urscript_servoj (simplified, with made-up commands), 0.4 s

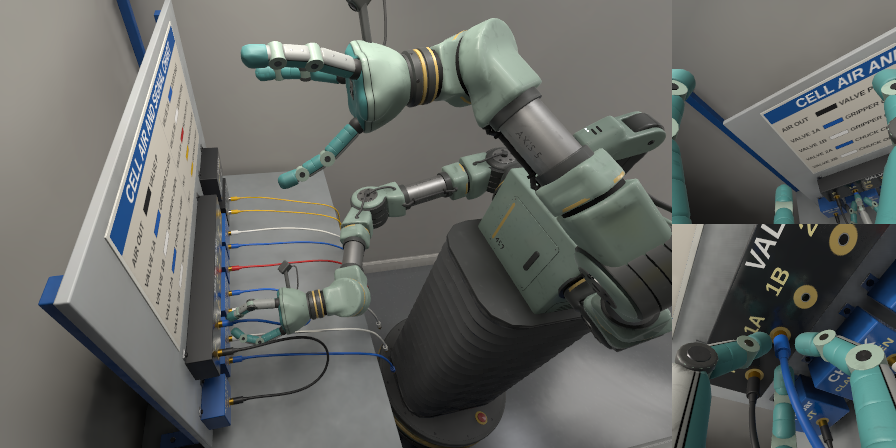R joints 75 4 -84 76 17 -85 -69, 754 41 1061, 99 0 -12, -12 0 -99, 24, tips 0 -20 146, 16 10 146, -18 10 146. L joints 139 10 -95 66 -138 82 -52, 655 42 1535, 98 0 -17, 0 -100 0, 142, tips 0 82 147, 71 -41 147, -71 -41 147. Torso joints 358. Base. Camera 675 392 1732, -20 -64 -74, -97 21 8
right: servoj([1.3170, 0.0698, -1.4600, 1.3264, 0.2900, -1.4811, -1.2115])
right: rq_move(213)
right: set_thumb([0.000, -0.020, 0.146])
right: set_index([0.016, 0.010, 0.146])
right: set_middle([-0.018, 0.010, 0.146])
left: servoj([2.4303, 0.1812, -1.6604, 1.1540, -2.4161, 1.4252, -0.9017])
left: rq_move(0)
left: set_thumb([0.000, 0.082, 0.147])
left: set_index([0.071, -0.041, 0.147])
left: set_middle([-0.071, -0.041, 0.147])
set_torso([0.358])
set_base([0.000, 0.000, 0.0000])

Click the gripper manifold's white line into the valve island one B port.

right: servoj([1.3179, 0.0736, -1.4527, 1.3448, 0.2997, -1.4977, -1.2149])
right: rq_move(209)
right: set_thumb([0.000, -0.021, 0.146])
right: set_index([0.019, 0.011, 0.146])
right: set_middle([-0.017, 0.010, 0.146])
left: servoj([2.4297, 0.1807, -1.6603, 1.1525, -2.4157, 1.4245, -0.9024])
set_base([0.000, 0.000, 0.0001])
